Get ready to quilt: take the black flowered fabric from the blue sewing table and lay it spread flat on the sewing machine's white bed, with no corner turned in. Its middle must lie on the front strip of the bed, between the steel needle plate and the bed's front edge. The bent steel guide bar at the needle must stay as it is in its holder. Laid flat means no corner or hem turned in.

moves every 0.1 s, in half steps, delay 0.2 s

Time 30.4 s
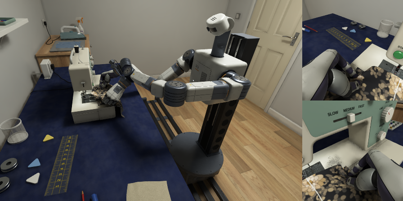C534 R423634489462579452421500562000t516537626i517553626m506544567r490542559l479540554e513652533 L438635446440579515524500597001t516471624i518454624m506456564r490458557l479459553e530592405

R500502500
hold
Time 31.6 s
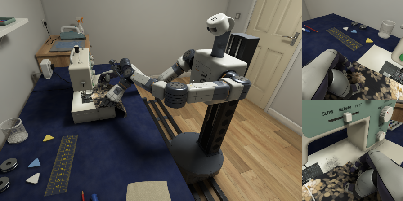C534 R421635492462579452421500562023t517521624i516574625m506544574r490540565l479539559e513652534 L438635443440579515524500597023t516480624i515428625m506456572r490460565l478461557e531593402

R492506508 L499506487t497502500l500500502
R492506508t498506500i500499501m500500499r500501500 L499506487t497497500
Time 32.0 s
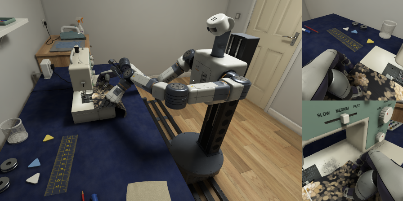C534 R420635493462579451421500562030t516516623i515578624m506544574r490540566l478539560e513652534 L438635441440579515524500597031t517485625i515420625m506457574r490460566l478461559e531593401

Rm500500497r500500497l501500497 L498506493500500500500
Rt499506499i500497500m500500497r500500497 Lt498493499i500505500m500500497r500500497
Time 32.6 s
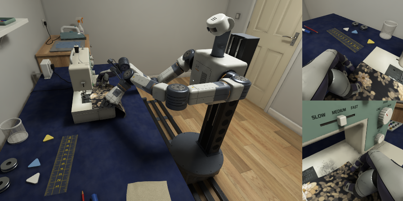C534 R419635495462579451421500562014t517528624i516570625m506544568r490540561l479539555e512651535 L438635439440578515524500597022t517478624i516427625m506457573r490460565l479461558e532593399

R483506508498502500500r500501501l500500501 L485504509498500501500r500500501l500500501
R476508506496502501500m500500503r500500502l500500502 L478506507500498502500
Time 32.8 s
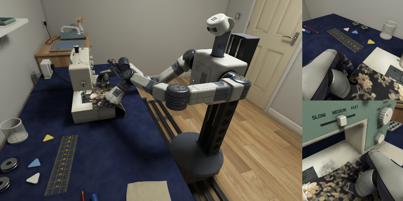C534 R419635495462579452421500562014t517527624i516570625m506544568r490540561l479540555e512651535 L437635439440578515524500597025t516481624i516426625m506457574r490460565l479461559e532593400

R471508499495502503500 L473508499501498504500
R469508492497502503500i499502501m500500502r500500502 L470508494501498504500t497500500
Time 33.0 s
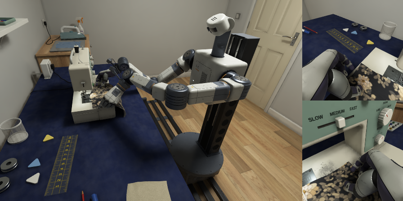C534 R416635496461578451422500562014t516527624i516570625m506544570r490540562l479540556e512651535 L435635440439578515524500597027t515483624i516426625m506457574r490460566l479461559e531593402

R469508486497504503500t499499501l500499501 L470508490500498506500t497499500
R471508484495504503500m500500501 L471508491t497498500e494502515
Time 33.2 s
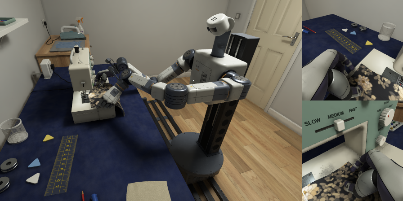C534 R413635495460577450422500563014t516527624i516570625m506544571r490540563l479540557e511650534 L433635439437577515523500597028t515484624i516426625m506457574r490460566l479461559e530594403

R473508483495502503500m500500501r500500501 L471508491501498504500t497497500e496498515
R474508481495502503500t499500500l501500501 L471508491500498506500e494502515
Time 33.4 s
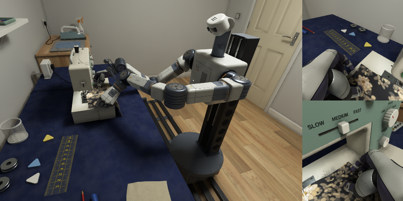C534 R411635494458575449423500564015t516527624i515571625m506544571r490540563l478539558e510649533 L430635438436575515522500597027t515484624i516426625m506457574r490460566l479461559e530594404

R472508480495502503500t499501500i499500500m500500501e492490490 L472508489500498506500t497497500e496510515
R472508482497502503500e489484501 L472508489499498504500e496516517
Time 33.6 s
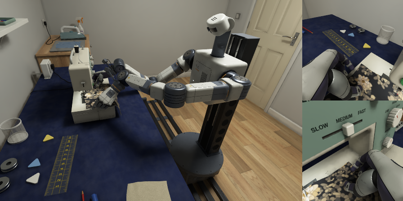C534 R408635492457574448423500564015t516527624i515571625m506544572r490540564l479539558e509648531 L427635437434574515521500598026t515482624i516426625m506457574r490460566l479461559e530594406

R472508487497502503500e485480511 L471508491499496504500e495518519
R476508490496504501500e488486505 L475508494501498504500t497498500e496518517
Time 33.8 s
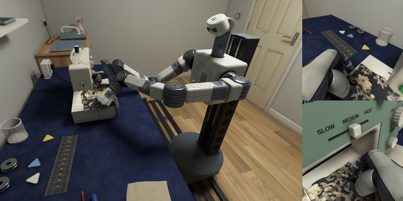C534 R405635490455573448424500565014t516528624i515570625m506544572r491540564l479539558e508646531 L424635436433573514521500598025t515481624i516426625m506457574r490460566l479461559e529595407

R480508491496502501500 L481508495501498504500e497520514
R486508492 L486508497e500512508
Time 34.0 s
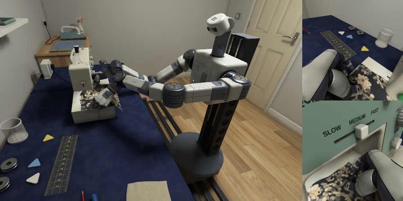C534 R403635489454571447424500566014t516528624i515570625m506544572r491540564l479539558e507645532 L422635435432572514520500598024t515480624i516426625m506457574r490460566l479461559e529597409

Lt497500500
hold
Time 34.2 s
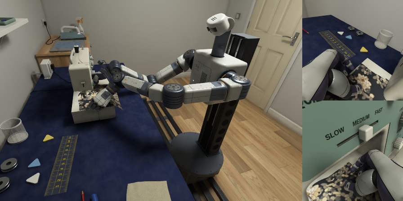C534 R402635488454571447424500566014t516528624i515570625m506544572r491540564l479539558e506644532 L421635435431571514519500598023t515479625i516426625m506457574r490460566l479461559e529598410

hold
Lt497501500
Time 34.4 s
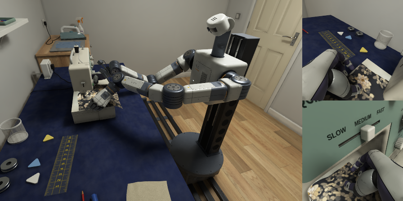C534 R401635488453570446424500566014t516528624i515570625m506544572r491540564l479539558e506644531 L420635435430571514519500598023t515479625i516426625m506457574r490460566l479461559e529598410

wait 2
R498498500 L500496502t497502500
R502486500 L501484502
R512478503 L511476505
R525472508i501499500 L525472508t501500500
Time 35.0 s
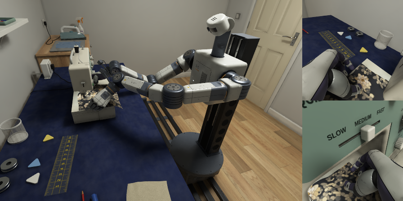C534 R401635488454571447424500566014t516528624i515571625m506544572r491540564l479539558e506644531 L421634435431571514519500598024t513480625i516426625m506457574r490460566l479461559e529598409

R540474514t500491500i501503500m500500502r500500502l500500501 L540476514t502500500
R547476518i500503500 L545478516
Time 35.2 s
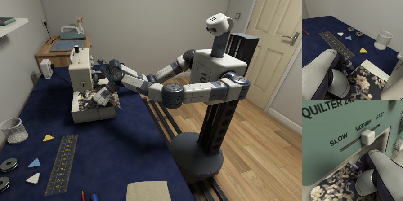C534 R403632489454571446424500566014t515528624i515571625m506544572r491540564l479539558e506644532 L422631435431571513519500598025t512481625i516426625m506457574r490460566l479461559e529596407

R532488512t500493500 L532486512t502500500
R512496503
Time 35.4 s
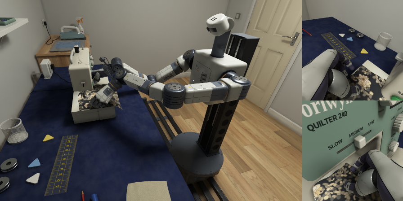C534 R408629490454571446425500566019t515524624i515572625m506543573r491540565l479539559e508646534 L427629437431571513519500598024t514481625i516426625m506457574r490460566l479461559e530595404

hold
R500500500 L500500500
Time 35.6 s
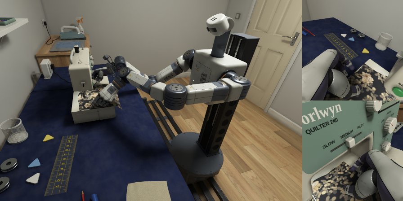C534 R410628491454571446425500566024t515520624i515574625m507543574r491540566l479539559e508647534 L429627438431571513519500598024t515481625i516426625m506457574r490460566l479461559e530595403

R513490507502500499500 L516490502500500498500
R533474517503498497500 L536474505499502496500
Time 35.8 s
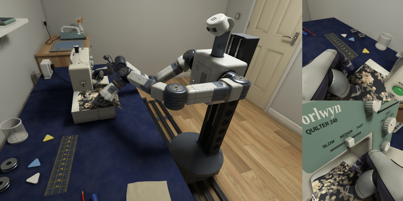C534 R410628491454571446425500566024t515520624i515574625m507544574r491540566l479539559e508647534 L429628438431571513519500598024t515481625i516426625m506457574r490460566l479461559e531595403

R551462526505498495500 L555462510498504493500
R562452532508498494500 L567454513498504491500
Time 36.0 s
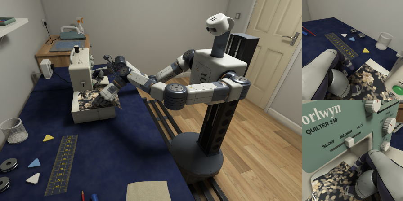C534 R412627492454572447424500566024t515520624i515574625m507544574r491540566l479539559e508647535 L431626438431571514519500598024t515481625i516426625m506457574r490460566l479461559e531594401

R567450536508496494500 L573452515499502489500e513462472
R570446534508496494500 L575448513499502489500
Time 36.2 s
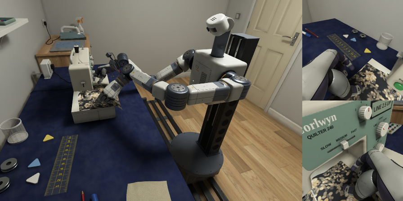C534 R418622495456573448424500565024t515520624i515574625m507544574r491540566l479539559e508646537 L438622439433573514521500598024t515481625i516426625m506457574r490460566l479461559e533591397

R568450534508496492500 L575450513499504489500
R564450533508496492500 L571454512499504489500
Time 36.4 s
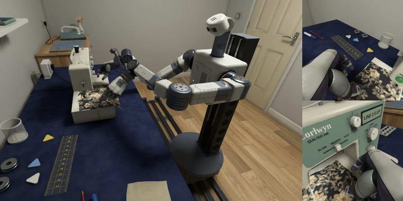C534 R426617499458576450423500564024t515520624i515574625m507544574r491540566l479539559e507645539 L446617441436576514521500598024t515481625i516426625m506457574r490460566l479461559e534587395

R557456529508496494500e485476519 L561458512498502491500
R547462525507498496500e485478517 L551466511498502491500
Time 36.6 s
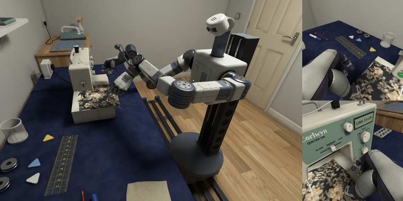C534 R433612503461578451422500563024t515520624i515574625m507544574r491540566l479539559e506643540 L454612442439578515523500597024t515481625i516426625m506457574r490460566l479461559e535584392

R531476516 L533478508
hold
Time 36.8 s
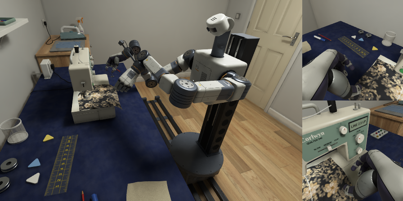C534 R438608505462580453422500562024t515520624i515574625m507544574r491540566l479539559e504641542 L460607443441580514524500597024t515481625i516426625m506457574r490460566l479461559e536582391

R500500500500498498500
L498500500
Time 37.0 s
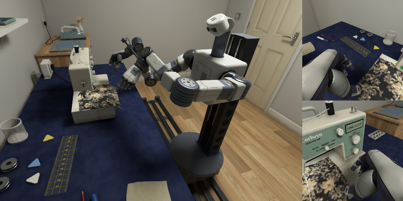C534 R441605507463581454422500562024t515520624i515574625m507544574r491540566l479539559e504640543 L463606444443581514524500597024t515481625i516426625m506457574r490460566l479461559e536581391

hold
hold
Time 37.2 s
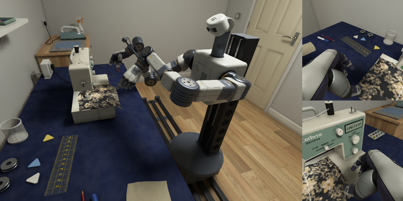C534 R441606507464581454421500562024t515520624i515574625m507544574r491540566l479539559e504640543 L463606444443581514524500597024t515481625i516426625m506457574r490460566l479461559e537581391

hold
hold
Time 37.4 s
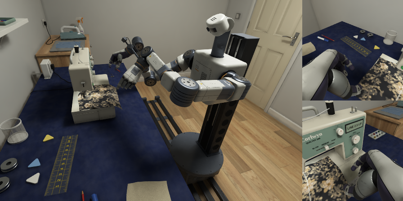C534 R441605507464581454421500561024t515520624i515574625m507544574r491540566l479539559e504640543 L463605444443581514524500597024t515481625i516426625m506457574r490460566l479461559e537581391

hold
hold
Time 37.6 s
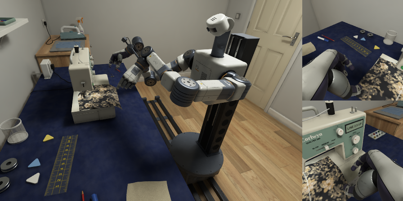C534 R441605507464581454421500562024t515520624i515574625m507544574r491540566l479539559e504640543 L463605444443581514524500597024t515481625i516426625m506457574r490460566l479461559e537581391

hold
hold
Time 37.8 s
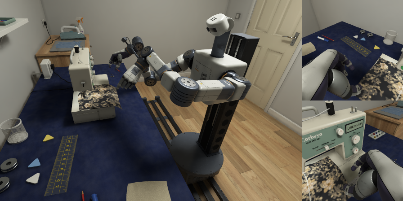C534 R441605507464581454421500562024t515520624i515574625m507544574r491540566l479539559e504640543 L463605444443581514524500597024t515481625i516426625m506457574r490460566l479461559e537581391

hold
hold
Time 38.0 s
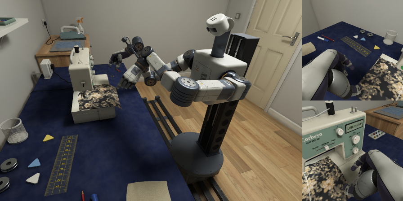C534 R441605507464581454421500562024t515520624i515574625m507544574r491540566l479539559e504640543 L463605444443581514524500597024t515481625i516426625m506457574r490460566l479461559e537581391

hold
hold
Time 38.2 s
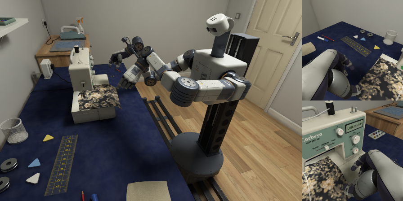C534 R441605507464581454421500562024t515520624i515574625m507544574r491540566l479539559e504640543 L463605444443581514524500597024t515481625i516426625m506457574r490460566l479461559e537581391

done
